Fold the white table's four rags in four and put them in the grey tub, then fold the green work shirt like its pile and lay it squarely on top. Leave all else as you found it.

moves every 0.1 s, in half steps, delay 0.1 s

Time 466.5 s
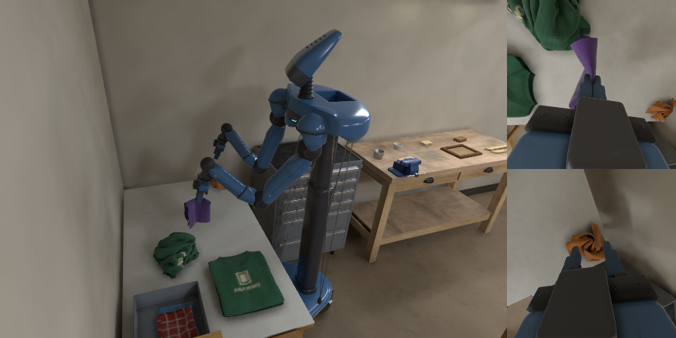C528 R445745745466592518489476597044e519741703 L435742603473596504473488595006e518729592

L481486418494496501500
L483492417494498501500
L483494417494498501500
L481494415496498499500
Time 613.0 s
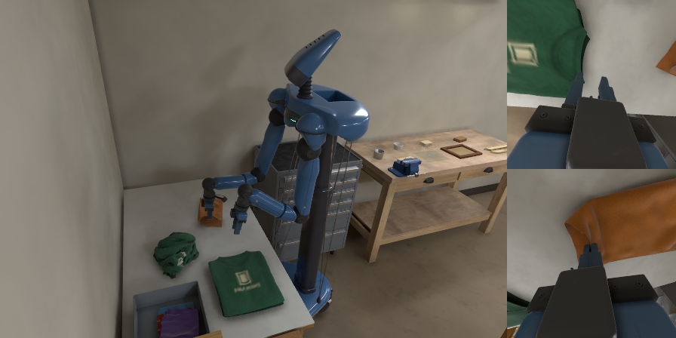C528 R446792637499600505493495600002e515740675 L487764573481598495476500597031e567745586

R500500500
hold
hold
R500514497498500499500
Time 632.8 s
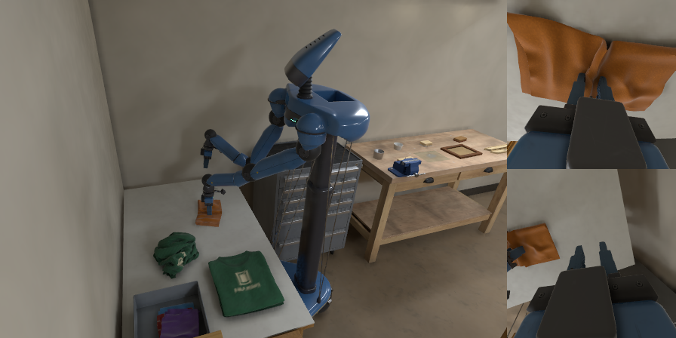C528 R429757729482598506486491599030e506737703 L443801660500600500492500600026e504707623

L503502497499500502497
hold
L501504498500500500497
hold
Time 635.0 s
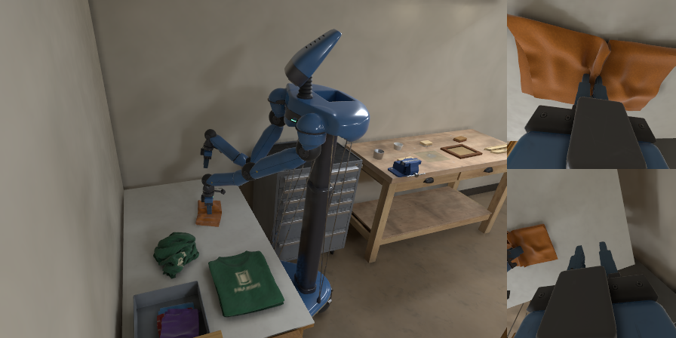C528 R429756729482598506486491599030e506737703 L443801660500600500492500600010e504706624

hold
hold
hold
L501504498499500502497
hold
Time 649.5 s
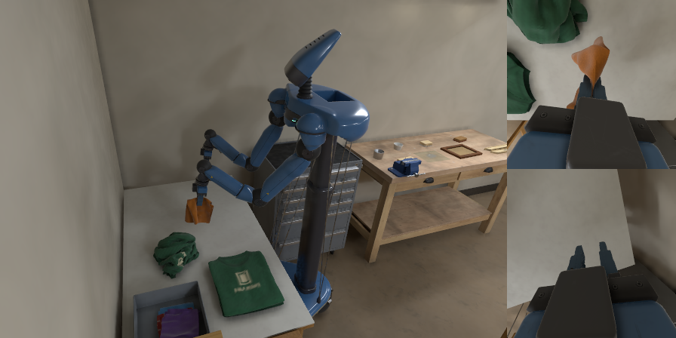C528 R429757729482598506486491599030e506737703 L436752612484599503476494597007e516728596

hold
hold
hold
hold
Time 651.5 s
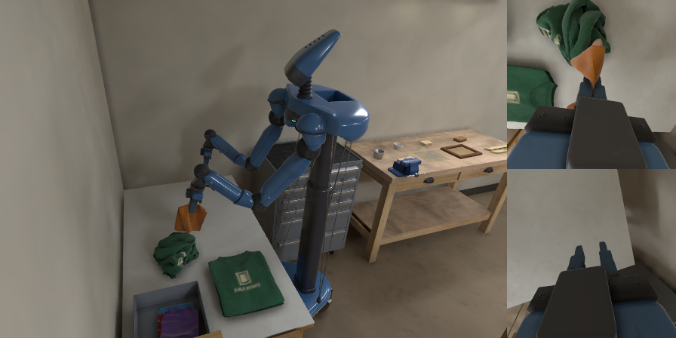C528 R429757729482598506486491599030e506737703 L430741579473596499469492595007e514727584

L485494413495500491500
L485494413496498489500
L484494415498498490500
L484496415499500489500
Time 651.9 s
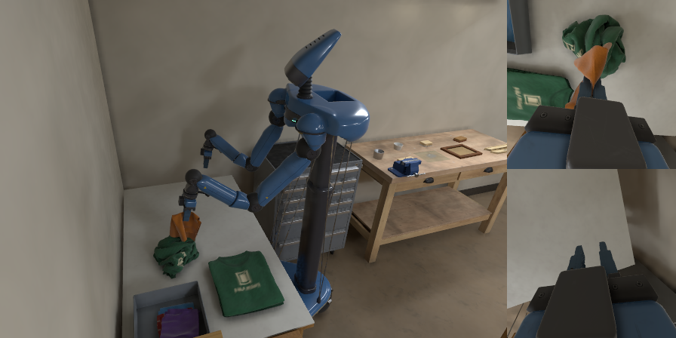C528 R429757729482598506486491599030e506737703 L427740560479598497468497595007e508722576

L487496415500500484500
L491496416501500486500
L494498415501500486500
L497500415503500484500
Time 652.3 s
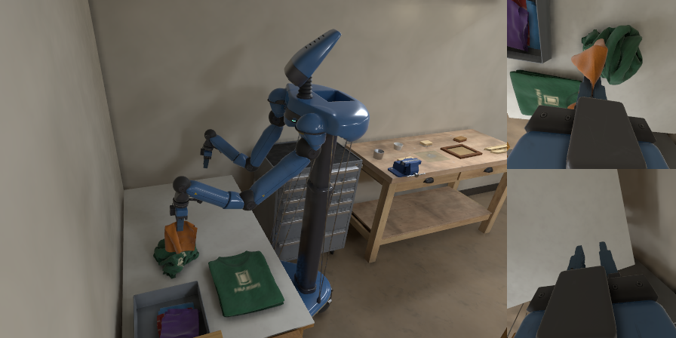C528 R429757729482598506486491599030e506737703 L424739541490599497468499595007e501712566

L497500415503500487500
L498504413502500491500
L500504420502498494500
L501502452
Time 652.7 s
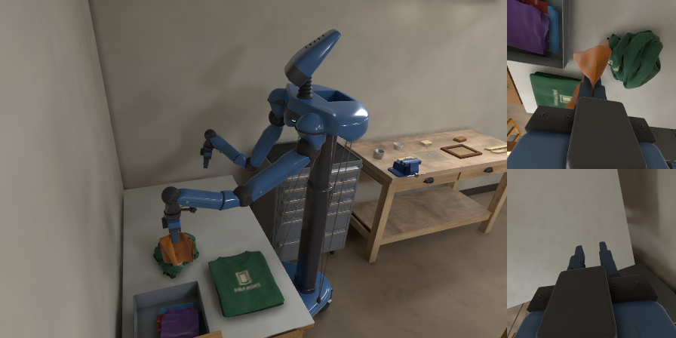C528 R429757729482598506486491599030e506737703 L423740522500600500468500595007e496700555

hold
hold
L500498503
hold
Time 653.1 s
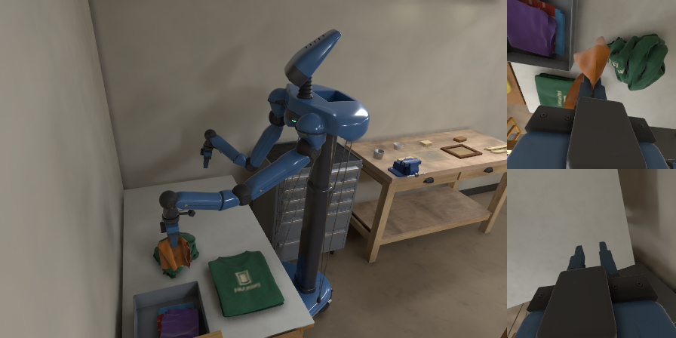C528 R429757729482598506486491599030e506737703 L424741518500600500468500595007e495695551

hold
B500501500
B500507500
B500517500
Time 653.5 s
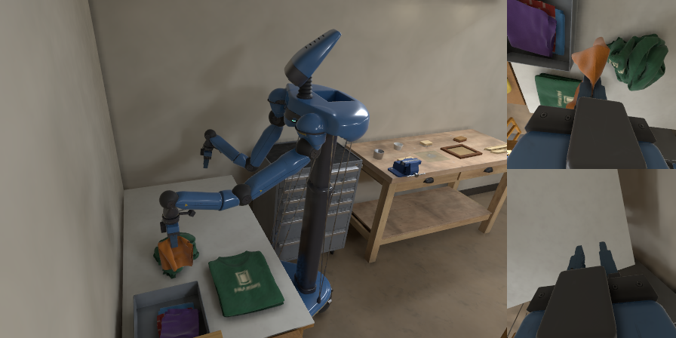C528 R429757729482598506486491599030e506737703 L424741518500600500468500595007e495695551

B500528500
B500538500
B500546500
B499552500
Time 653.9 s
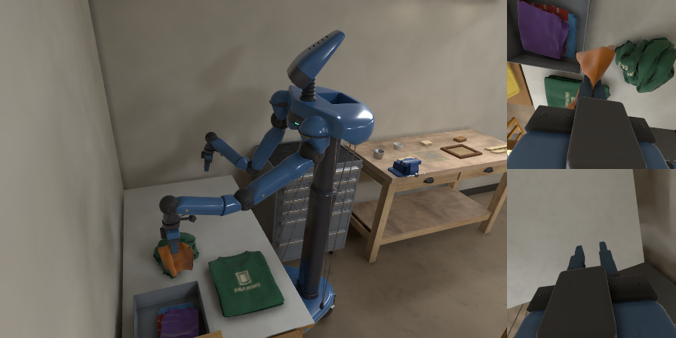C528 R432757716482598506486492599030e509737692 L427740505500600500468500595007e498695540

B499556501
B500558500
B500559500
B499557500
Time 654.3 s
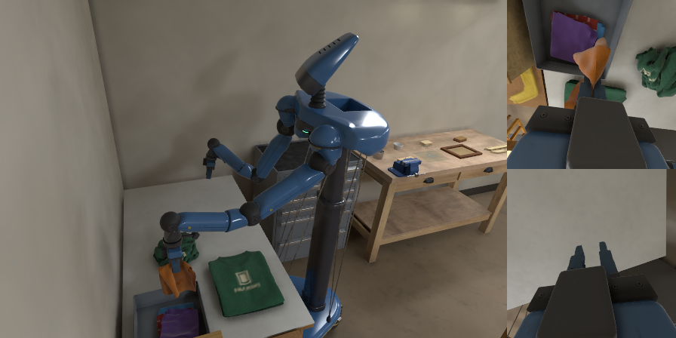C528 R439756691482598506486491599030e515737668 L433740480500600500468500595007e504696517

B499553500
B500548500
B500541501
B500531501
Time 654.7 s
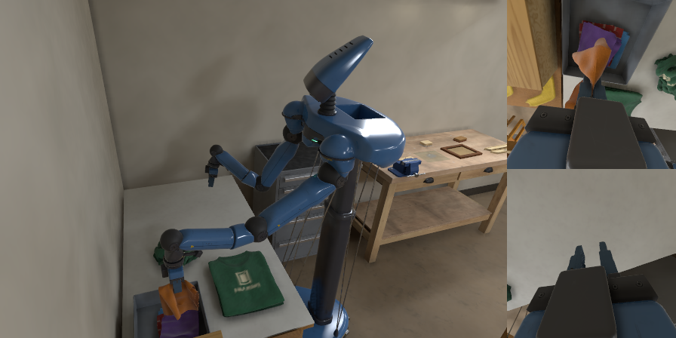C528 R445756668482598507486491599030e521737645 L440741457500600501468500595007e510695494

B500521500
B500511500
hold
hold
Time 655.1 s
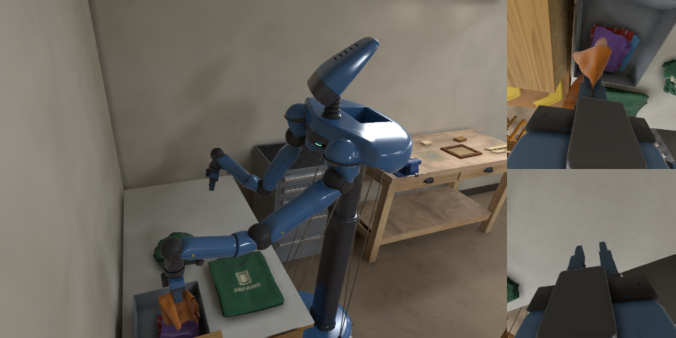C528 R446756660482598507486491599030e524737635 L442741449500600501467500595007e512695484

hold
hold
hold
hold
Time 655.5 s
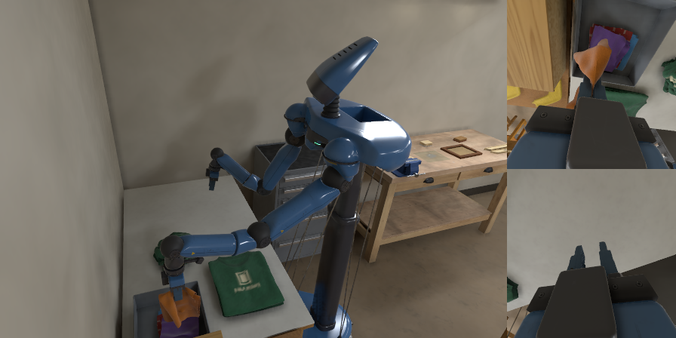C528 R446757662482598506486491599030e524737635 L441740450500600500468500595007e512695484

hold
hold
hold
hold
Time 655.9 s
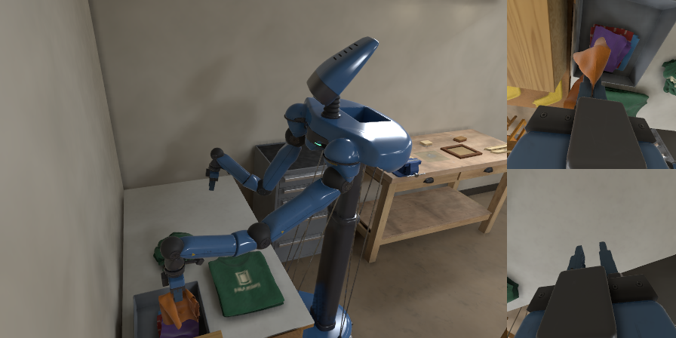C528 R446757661482598506486491599030e524737635 L441741450500600500467500595007e513695484

hold
hold
hold
hold
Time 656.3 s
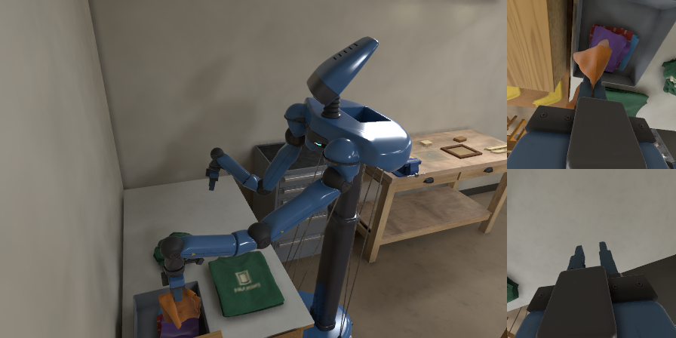C528 R446757661482598506486491599030e524737635 L441741450500600500467500595007e512695484

hold
hold
hold
hold
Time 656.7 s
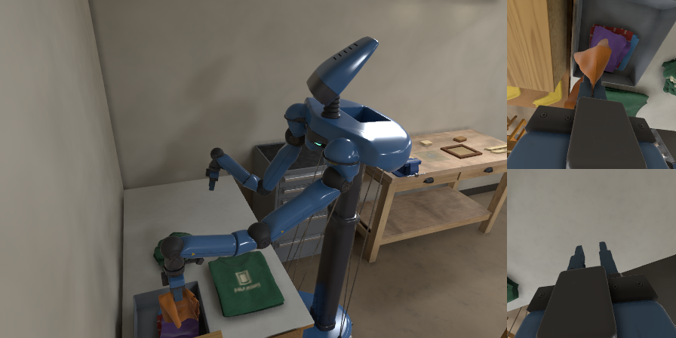C528 R446757661482598506486491599030e524737635 L441741450500600500467500595007e512695484

hold
hold
hold
hold
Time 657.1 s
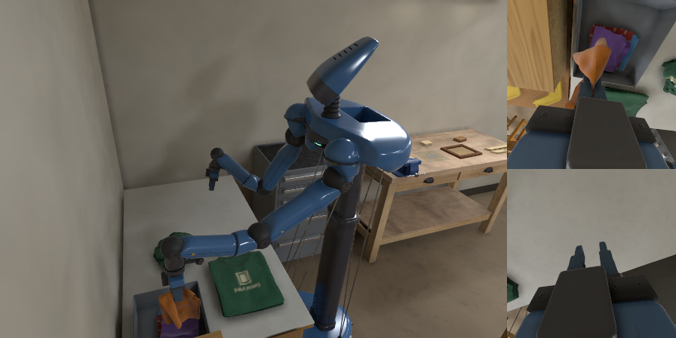C528 R446757661482598506486491599030e524737635 L441741450500600500467500595007e512695484

hold
hold
hold
hold
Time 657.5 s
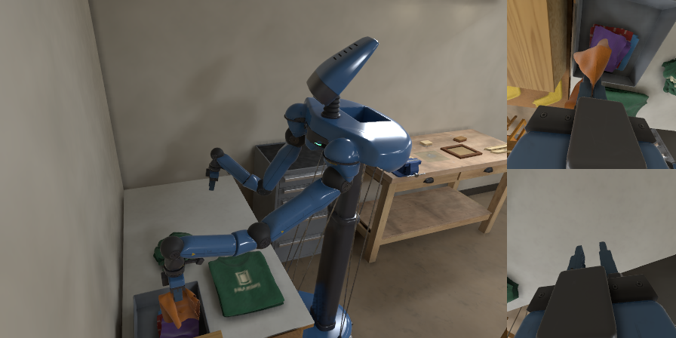C528 R446757661482598506486491599030e524737635 L441741450500600500467500595007e512695484

hold
hold
hold
hold
